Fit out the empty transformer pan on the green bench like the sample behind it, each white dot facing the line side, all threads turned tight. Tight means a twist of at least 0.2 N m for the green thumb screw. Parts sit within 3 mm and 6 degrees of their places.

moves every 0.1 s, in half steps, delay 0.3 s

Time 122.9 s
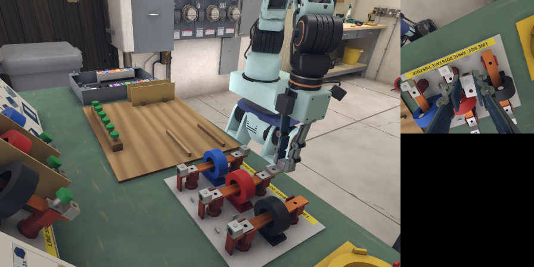C529 R557587380499600501543501410024e557468455

R509536492
R500522500
R498512501
hold
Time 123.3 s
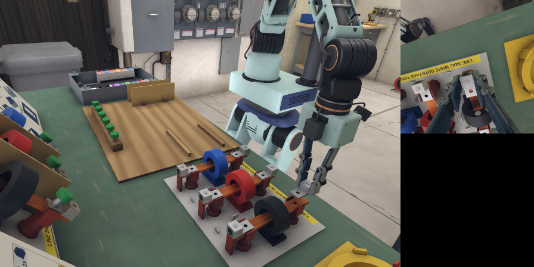C529 R567596372499600500552501414024e560477445

hold
R500500500
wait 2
R500506500
R500510500
R500514500
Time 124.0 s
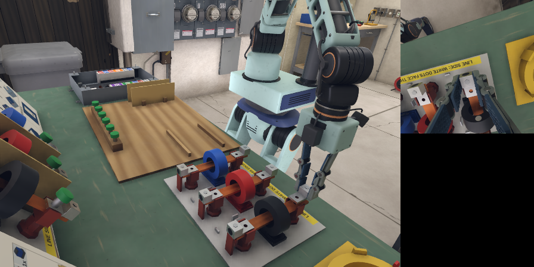C529 R567598372499600500552500414024e561478444

R500512500
R500510500
hold
R500502500
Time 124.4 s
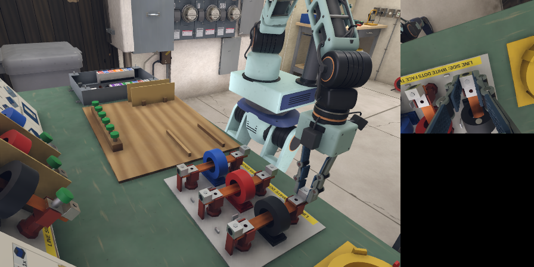C529 R567600372499600500552500414024e561479443

hold
hold
R500502500500500500514
hold
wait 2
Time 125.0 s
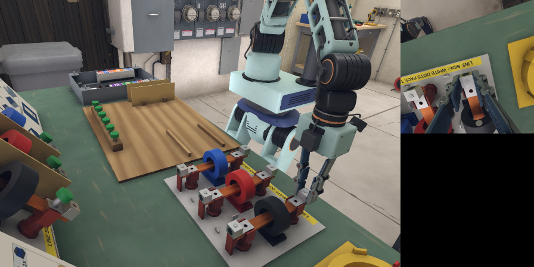C529 R567601372499600500552500414024e561479443

R500488500
R500468500
R493446504500496500500
R480430510500490500500
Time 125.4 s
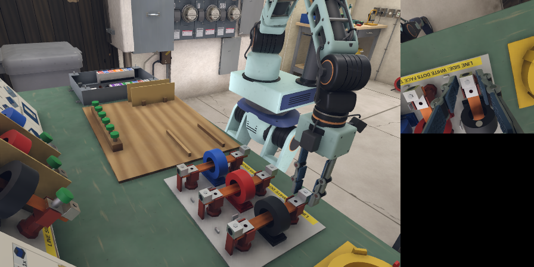C529 R567601372499600500552500414038e561479443

R456438524500478500500
R423464540500462500500
R400488552500448500500
R389496557500442500500
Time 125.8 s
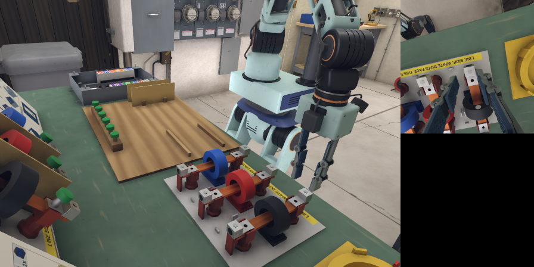C529 R564589373499600500556500417038e560474448

R386498559503440501504
R386498559501440502500
R384500560500440500500
R387498561500440500500
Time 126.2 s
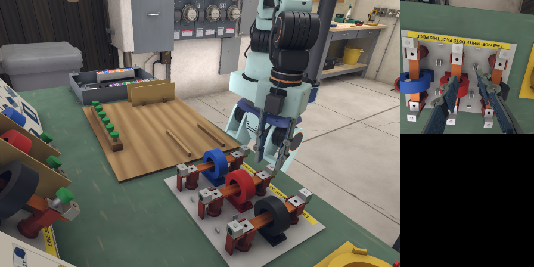C529 R542586385500600499583500444038e549468457

R384498560501440502500
R386498559501438502500
R386498559501440502500
R386498559500440500500
